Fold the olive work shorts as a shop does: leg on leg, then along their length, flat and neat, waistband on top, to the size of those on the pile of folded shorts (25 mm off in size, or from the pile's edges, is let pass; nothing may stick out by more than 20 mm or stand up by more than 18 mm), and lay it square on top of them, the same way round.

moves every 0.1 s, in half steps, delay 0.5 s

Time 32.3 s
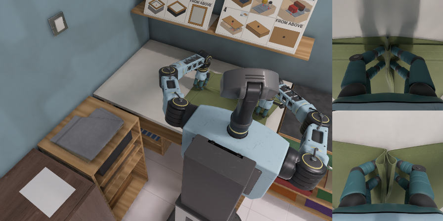C549 R627767472500600501443501418007t519487629i519511628m481511628r481490628e642698397 L547766529501600500558499582005t518511629i519490628m481491628r481509628e497699472

Rt500503499i500497499m500497499r500504499 Lt500494498i500509496m500510496r500491496
Rt500509496i500487494m500487494r500514494 Lt500489495i500517492m500517491r500483492
Rt500516493i500477489m500477489r500523488 Lm500517492
Ri500479489m500478489r500521488 Lt500490496i500516493m500516492
R501506496i500481490r500520489 Lr500485492
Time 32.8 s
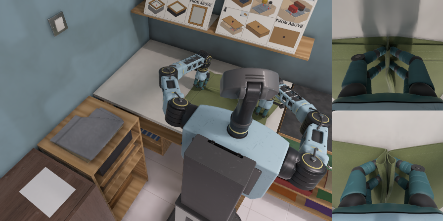C549 R627766472500600501443501418009t519487630i519512629m481512629r481489629e642698397 L547766529501600500558499582004t518510629i519490629m481491629r481509629e497699472

Ri500482491m500480490r500519490 L501502498i500515493
R501504496t500511495i500484492m500482491r500518491 Lm500515493r500485493
Rm500483492 Lt500491496i500514493r500486493
Rt500515493i500478488m500477487r500523486 Lt500486493i500521488m500522488r500479488
R501506498t500516492i500477486m500475486r500525485 Lt500483491i500525485m500526484r500475485
Ri500476486m500475485 Li500526485m500526484r500474484
Lt500483491
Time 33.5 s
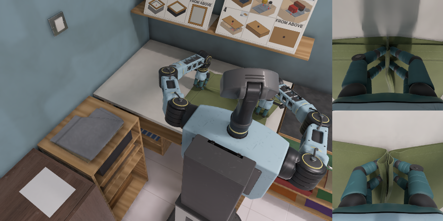C549 R627767472500600501443501418000t519491629i519508628m481509628r481492628e642698397 L547766529501600500558499582002t518509629i519491629m481492629r481509629e497699472

hold
R501504496
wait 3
R501502498 L501496498
R501496498 L501490498
R501488498501500498500 L501480498
R503480499t500517492 L499472497503500499500
R502472501 L498462499
R500468500503500499500m500474485r500526484 L498458499m500526484
